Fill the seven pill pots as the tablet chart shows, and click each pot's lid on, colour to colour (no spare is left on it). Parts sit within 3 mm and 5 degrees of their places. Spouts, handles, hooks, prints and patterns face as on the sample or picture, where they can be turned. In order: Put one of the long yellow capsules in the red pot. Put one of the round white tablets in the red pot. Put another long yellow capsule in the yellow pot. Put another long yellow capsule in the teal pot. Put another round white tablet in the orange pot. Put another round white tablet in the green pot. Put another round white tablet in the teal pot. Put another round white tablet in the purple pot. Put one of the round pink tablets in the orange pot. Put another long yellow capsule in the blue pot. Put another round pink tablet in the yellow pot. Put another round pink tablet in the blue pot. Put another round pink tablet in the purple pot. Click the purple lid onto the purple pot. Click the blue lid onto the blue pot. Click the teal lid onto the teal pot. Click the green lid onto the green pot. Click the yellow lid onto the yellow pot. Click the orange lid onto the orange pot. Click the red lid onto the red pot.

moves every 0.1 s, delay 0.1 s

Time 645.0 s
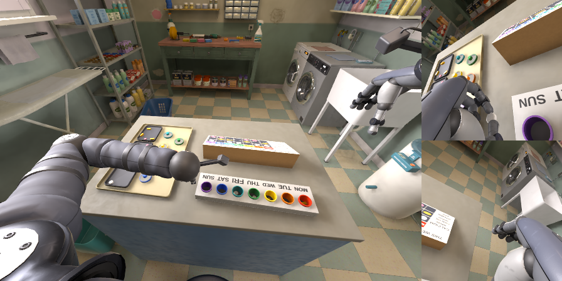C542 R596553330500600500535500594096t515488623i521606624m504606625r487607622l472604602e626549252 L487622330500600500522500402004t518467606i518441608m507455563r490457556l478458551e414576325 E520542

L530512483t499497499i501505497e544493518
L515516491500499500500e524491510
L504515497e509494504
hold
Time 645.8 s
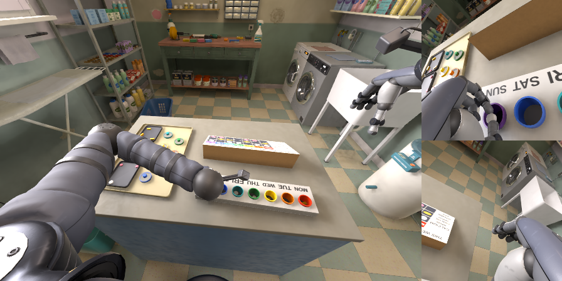C542 R596553330500600500535500594096t515488623i521606624m504606625r487607622l472604602e626549252 L495628326500600500524500403004t517467607i518441608m507455563r490457556l478458551e427573331 E520542

L500499500t501500500i500501500e502493502
L500498500t500502500i500498500e503489503
L500496500t500504502i499497500e502488503
L497490501t499505500i499496499e497482503
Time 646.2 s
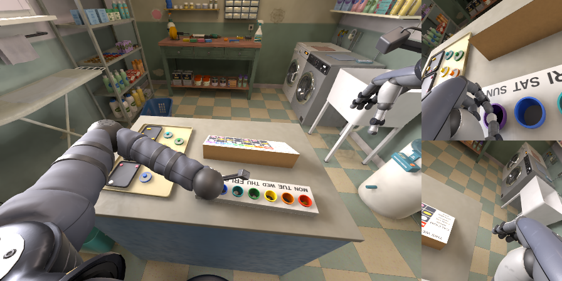C542 R596553330500600500535500594096t515488623i521606624m504606625r487607622l472604602e626549252 L495627326500600500524500403006t518468607i518440608m507455563r490457556l478458551e428570331 E520542

L492485504t499503500i499496500m500500501r500501501l500500501e493476501
L480487510500496500500t500501499m500501505r500502504l500502504e481470498
L469491515499493500500t500499499m500501506l501503504e470477491
L462495518499490500500m500500506r500501507l500501504e462486486
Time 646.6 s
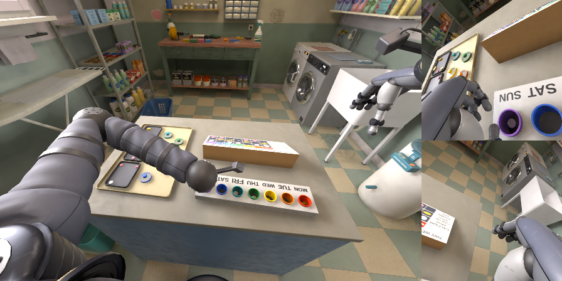C542 R596554330500600500535500594096t515488623i521606624m504606625r487607622l472604602e626549252 L489623329500600501527500404011t517472607i517435608m507456565r490459558l478459553e424561332 E520542

L459499520500488500500m500500506r500501505l500500502
L459500521500486500500m500500505r500501504l500500502
L459500520500485501500m500501504r500500502
L459500520500484501500r500500502l500500502
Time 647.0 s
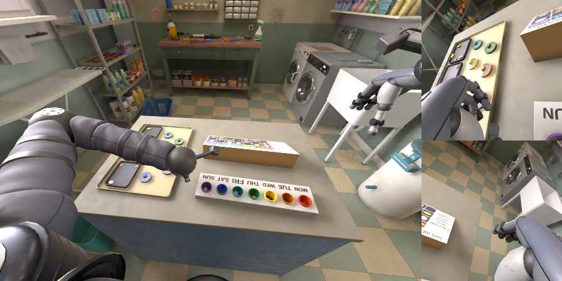C542 R596554330500600500535500594096t515488623i521606624m504606625r487607622l472604602e626549252 L470622339500600500547500412010t517471606i517435608m507456573r490460564l478461556e403557322 E520542

L459500520500484500500e473497480
L459500520500483500500l500500502e476496481
L459500521501482500500e479497482
L459500521501482500500l501501502
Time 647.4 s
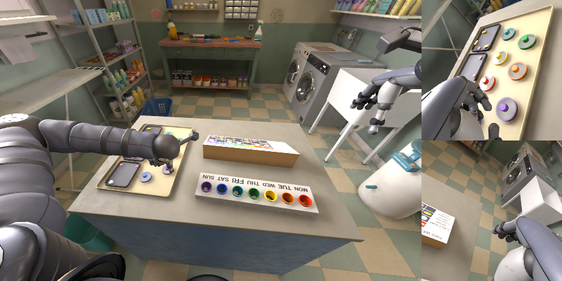C542 R596553330500600500535500594096t515488623i521606624m504606625r487607622l472604602e626549252 L452622348501600500568499427010t517471606i517435608m507457574r490460566l478461558e392556314 E520542

L459500520500483501500l501500501
L459500520500483501500
L460499520500483500500
L460500520500483500500
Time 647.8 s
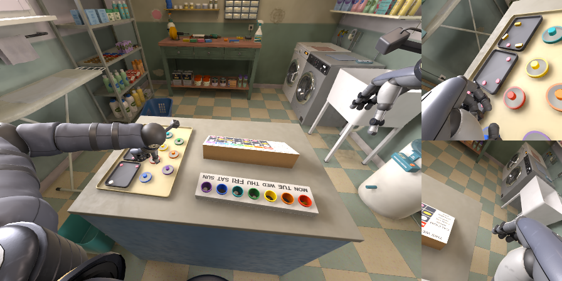C542 R596554330500600500535500594096t515488623i521606624m504606625r487607622l472604602e626549252 L436622356500600500583500444010t517471606i517435608m507457574r490460566l479461559e387556309 E520542

L459500520500484501500
L459501520500485501500
L461503520500485500500e496498496
L466510517501486500500e500499500
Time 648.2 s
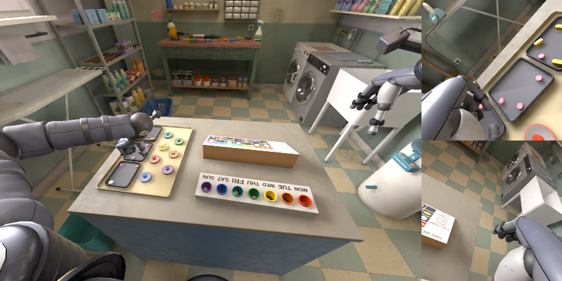C542 R596554330500600500535500594096t515488623i521606624m504606625r487607622l472604602e626549252 L419622364500600499594500465010t517471606i517435608m507457574r490460566l479461559e383556305 E520542

L474517513501489500500
L486520507500492501500
L495518502500495501500
L500511500
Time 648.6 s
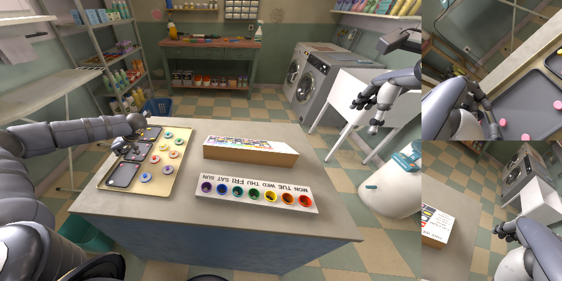C542 R596554330500600500535500594096t515488623i521606624m504606625r487607622l472604602e626549252 L410630369500600499598500480010t517471606i517435608m507457574r490460566l479461559e384557305 E520542

hold
hold
hold
L501508500
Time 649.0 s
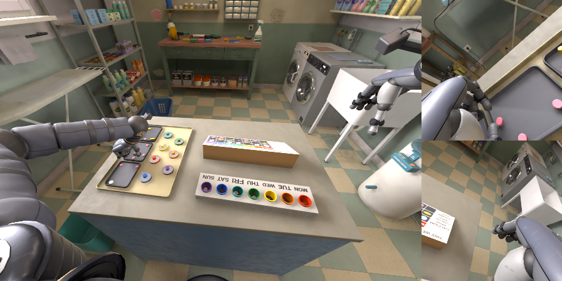C542 R596554330500600500535500594096t515488623i521606624m504606625r487607622l472604602e626549252 L409631369500600500598500481010t517471606i517435608m507457574r490460566l479461559e385558306 E520542

L501516500
L501517500
L500512500
L500506500
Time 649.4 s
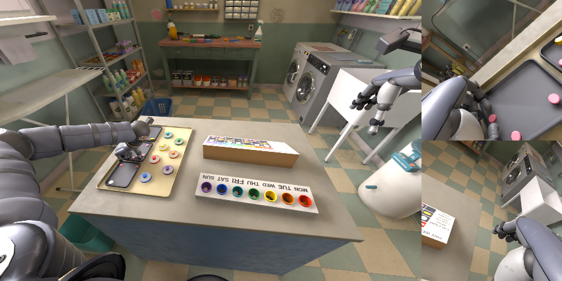C542 R596554330500600500535500594096t515488623i521606624m504606625r487607622l472604602e626549252 L410638369500600500598500481010t517471606i518435607m507457574r490460566l479461559e386559308 E520542

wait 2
Li500499501
Lt500496500i500503501
Li500504501
Lt500496500
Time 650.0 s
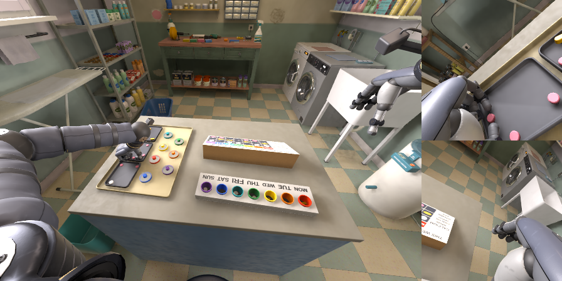C542 R596554330500600500535500594096t515488623i521606624m504606625r487607622l472604602e626549252 L410638369500600500598500481009t517471606i518435607m507457574r490460566l479461559e386560308 E520542

Lt500497500i500504500
Li500504500
Lt500498500i500504500
Lt500498500i500504501
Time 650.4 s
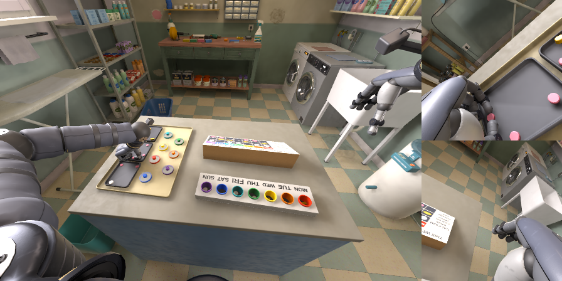C542 R596554330500600500535500594096t515488623i521606624m504606625r487607622l472604602e626549252 L410638369500600500598500481002t517466606i518440607m507457574r490460566l479461559e386560308 E520542

Lt500501499i500501500
Lt501498498i501502498m500500497r500500498l500500498
Li501503498r500500497
Lt501496499i501504499m500500497l501500497
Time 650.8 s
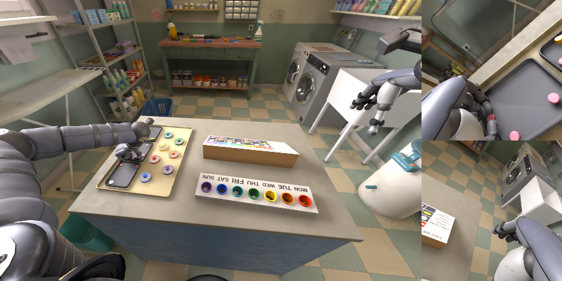C542 R596554330500600500535500594096t515488623i521606624m504606625r487607622l472604602e626549252 L410638369500600500598500481002t517466606i518442607m507457573r490460565l479461559e386560308 E520542

Lm500500497r500500497
Lt500496499m500500497r500500497l501499498
Lm500500497l500500498
Lm500500497r500500497l500500498
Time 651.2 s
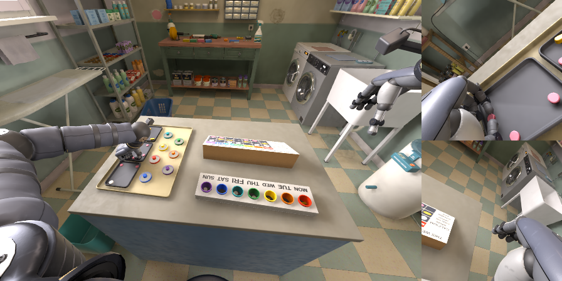C542 R596554330500600500535500594096t515488623i521606624m504606625r487607622l472604602e626549252 L410638369500600500598500481001t518466606i519442607m507457569r491460562l479460556e386560308 E520542

L500501500
L500498500m500500497r500500497l500500498
L500495500
L500491500
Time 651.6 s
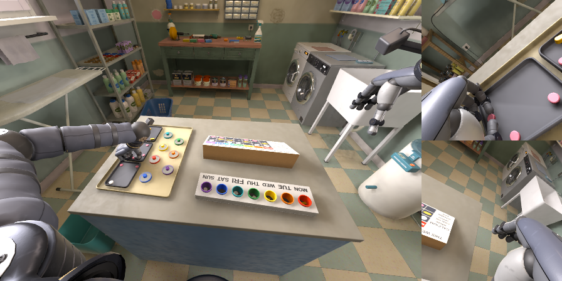C542 R596554330500600500535500594096t515488623i521606624m504606625r487607622l472604602e626549252 L410637369500600500598500481001t518466606i519442608m507457566r491460559l479460554e386560308 E520542

L500488500t500495498i500505498m500499498r499499499l500499498
L501482499
L503476499
L513473496m500499499r500498499l500499499
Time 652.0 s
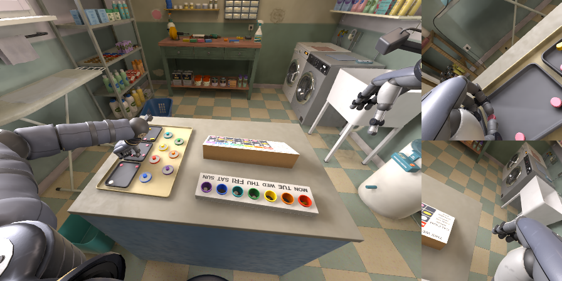C542 R596554330500600500535500594096t515488623i521606624m504606625r487607622l472604602e626549252 L410632369500600500598500481001t517465606i518442608m507456563r490459557l479459552e385558306 E520542

L526474493500502500500e504492506
L538482490500506500500e509493511
L545492488500509500500e513497514
L548499487500512500500e515500516
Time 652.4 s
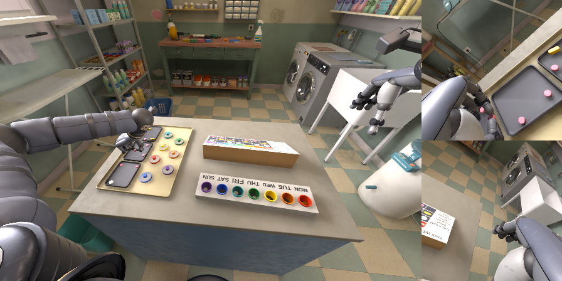C542 R596553330500600500535500594096t515488623i521606624m504606625r487607622l472604602e626549252 L420622366500600500597500477001t517464606i518442608m507455562r490458556l478459551e386555308 E520542

L549500487499513500500e518500518
L549500487499514500500e521501519
L549500487500515500500e522500519
L549501486500516499500
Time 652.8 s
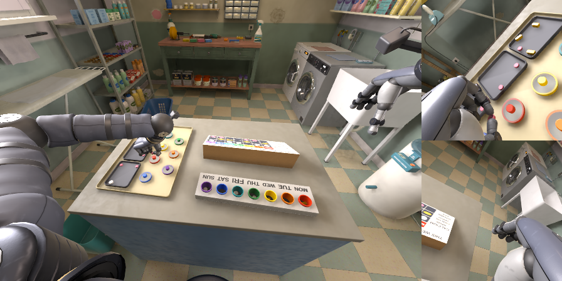C542 R596553330500600500535500594096t515488623i521606624m504606625r487607622l472604602e626549252 L444621360500600500590500456001t517464606i518442608m507455562r490458556l478459551e397555318 E520542

L548500486500516499500i501506496
L548500487500516500500
L549500487500517500500e532500519
L549500487500518500500e532499517
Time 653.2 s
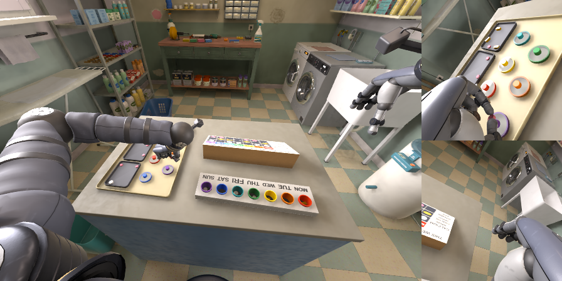C542 R596553330500600500535500594096t515488623i521606624m504606625r487607622l472604602e626549252 L462621355500600500579500438001t517464606i518442608m507455562r490458556l478459551e405556324 E520542

L548499487500519500500e532499515
L548500486499519499500t500497499e533501513
L548500486499518499500e534501512
L548500487500518500500e536501511
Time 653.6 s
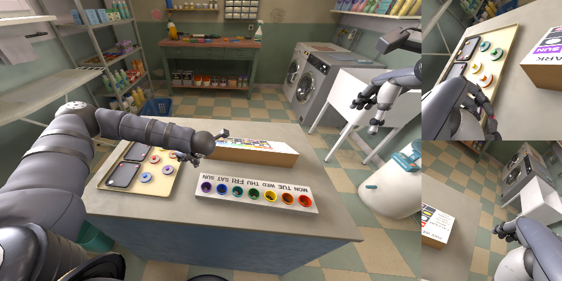C542 R596554330500600500535500594096t515488623i521606624m504606625r487607622l472604602e626549252 L483622349500600500559500419001t517465606i518443608m507455562r490458556l478459551e420556331 E520542

L548500487500519500500e536499509
L549499487500519499500e536497507
L549499487500519499500
L548500487500519500500
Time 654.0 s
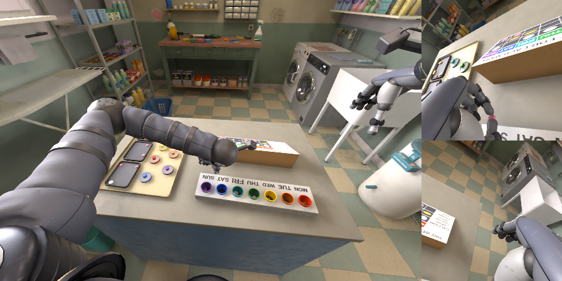C542 R596554330500600500535500594096t515488623i521606624m504606625r487607622l472604602e626549252 L504621343500600500534500406001t517465606i518443608m507455562r490458556l478459551e436556334 E520542

L548500487500518500500
L548500487500518499500e534500500
L548500486500518499500e535499498
L548499486500517499500e534497497
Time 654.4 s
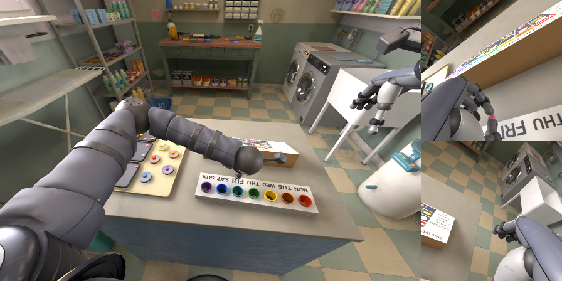C542 R596553330500600500535500594096t515488623i521606624m504606625r487607622l472604602e626549252 L528621336500600500503500400001t517465606i518443608m507455562r490458556l478459551e456556335 E520542

L548499486500516499500
L547500485501516500500
L547500483500515500500
L546500480500514499500e534500490
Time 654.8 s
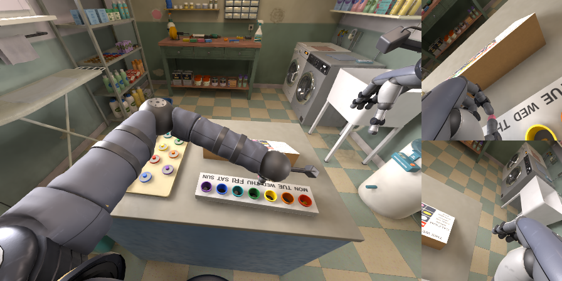C542 R596553330500600500535500594096t515488623i521606624m504606625r487607622l472604602e626549252 L546621330499600500482500402001t517465606i518443608m507455562r490458556l478459551e467556333 E520542

L543501478500513499500
L533505476500512499500
L521511477500511499500e517513492
L510515485500507499500e505522496
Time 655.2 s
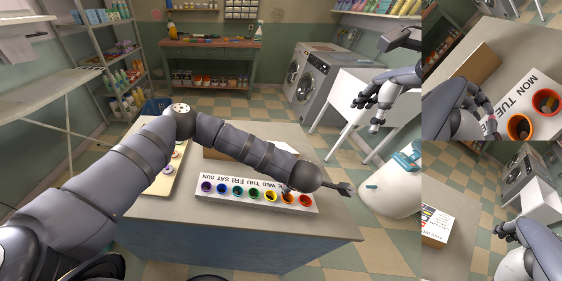C542 R596553330500600500535500594096t515488623i521606624m504606625r487607622l472604602e626548252 L564622321500600500462500407001t517465606i518443608m507455562r490458556l478459551e481557328 E520542

L503516494e500521498
L500511500
hold
hold
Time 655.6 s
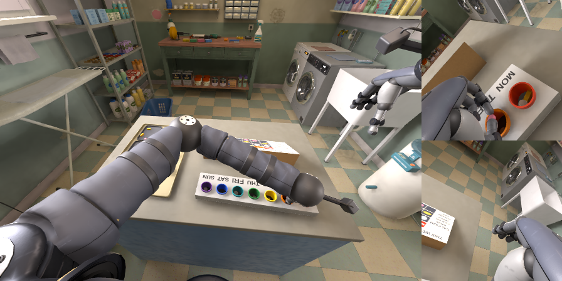C542 R596553330500600500535500594096t515488623i521606624m504606625r487607622l472604602e626549252 L567628317500600500457500410001t517465606i518443608m507455562r490458556l478459551e483564327 E520542

L499499499
Lt500498500i501505497
Lt500499500i500502499
L500499500t500501500i500499500
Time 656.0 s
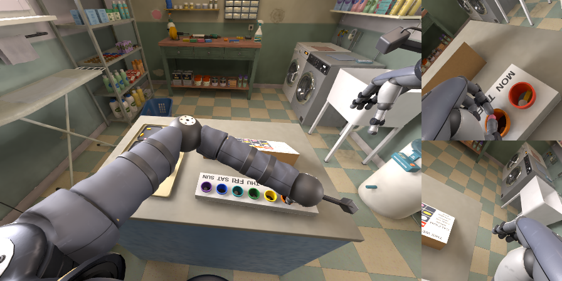C542 R596553330500600500535500594096t515488623i521606624m504606625r487607622l472604602e626549252 L567628317500600500457500410001t517465606i518443608m507455562r490458556l478459551e483564327 E520542

L500498500t500502500i500498500
L500495500t500504500i500496500
L500485500t500505500i499495500
L498474501t500504501i499494500m500501505r500500503l500501503
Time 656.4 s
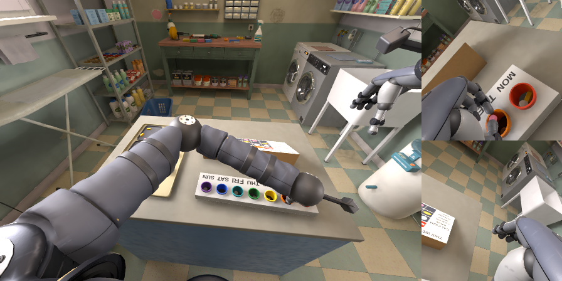C542 R596553330500600500535500594096t515488623i521606624m504606625r487607622l472604602e626549252 L567627317500600500457500410004t517467606i518441608m507455562r490458556l478459551e483564327 E520542

L490466506t500503500m500502507r500501504
L480464513m500502508r500500505l501502506e479476510
L467474522500499500500m499500506r500500504l500501503
L458487528500498500500m499500505r500500504
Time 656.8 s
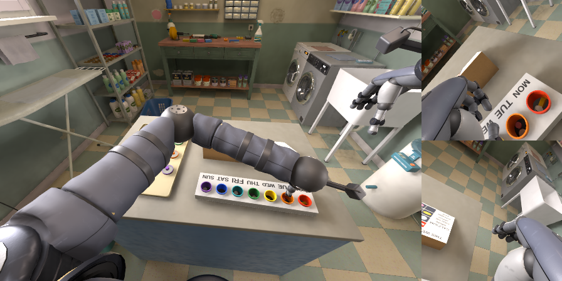C542 R596553330500600500535500594096t515488623i521606624m504606625r487607622l472604602e626549252 L563614320501600500457500410010t517471606i517435608m507457569r490458560l478460554e477556330 E520542

L454496531500498501500r500500502l500500502
L454500531500497501500m500500502r500500502e451497508
L454501531500497500500e448496505
L454500531500497500500r500501501l501500502e449498502
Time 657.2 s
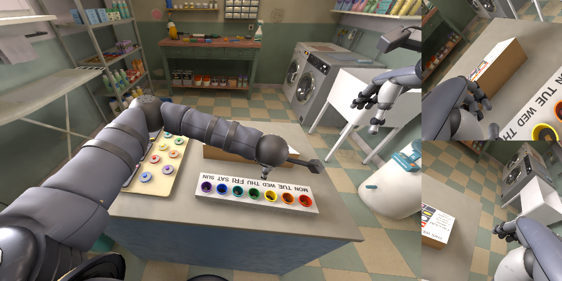C542 R596553330500600500535500594096t515488623i521606624m504606625r487607622l472604602e626549252 L542611334500600500461500408011t517471606i517434608m506457574r490458564l478461557e451553335 E520542

Re501498498 L454500531500497500500r500501501e450498498
L454500531500497500500
L454500531500496501500r500501501
L454499531500496501500
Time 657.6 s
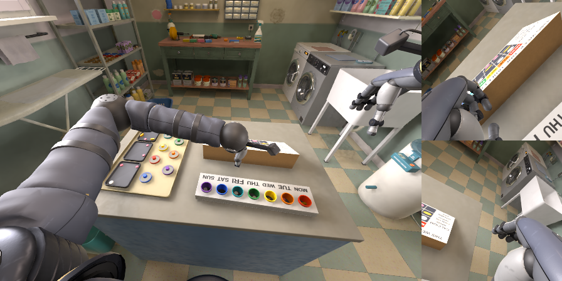C542 R596554330500600500535500594096t515488623i521606624m504606625r487607622l472604602e626548251 L524611347501600500464500407011t517471606i517434608m506457574r490459565l479461559e435553334 E520542

L454500531500496500500e458498487
L454500531500496500500e459497485
L454500531500496500500e463499484
L454500531500496500500e466500483
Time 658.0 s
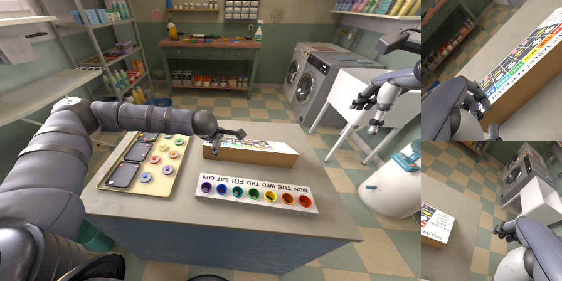C542 R596554330500600500535500594096t515488623i521606624m504606625r487607622l472604602e626548251 L504611360500600500470500405011t517471606i517434608m506457574r490460566l479461559e416553329 E520542

L454500531500496500500
L454500531500496500500
L454500531500496500500
L454500531500495500500
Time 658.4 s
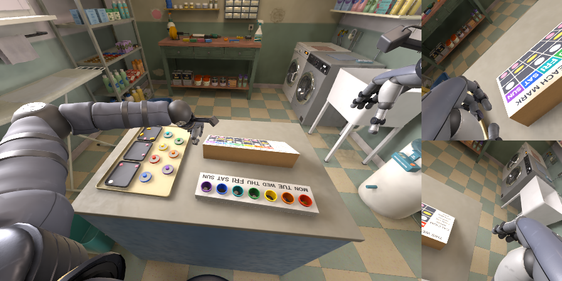C542 R596553330500600500535500594096t515488623i521606624m504606625r487607622l472604602e626548252 L482610376501600500476500403011t517471606i517434608m506457574r490460566l479461559e400553320 E520542

L454500531500495500500e484497487
L454500531501496501500
L454499531501496501500
L454500530500496500500
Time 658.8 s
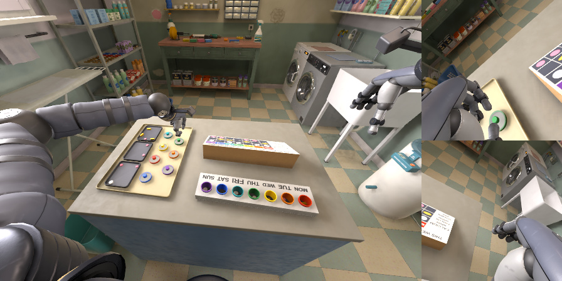C542 R596553330500600500535500594096t515488623i521606624m504606625r487607622l472604602e626548251 L464611388500600500482500402011t517471606i517434608m506457574r490460566l479461559e394553316 E520542

L454500531500496500500
L454500531500496500500
L455500531501496500500
L455500531501497500500e502499503
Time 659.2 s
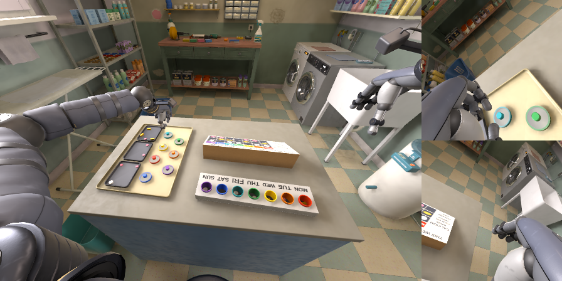C542 R596554330500600500535500594096t515488623i521606624m504606625r487607622l472604602e626548251 L444611401500600499488499401011t517471606i517434608m506457574r490460566l479461559e392554314 E520542

L454500530500497500500
L454500530500497500500
L457509529501497501500
L461518527501497501500
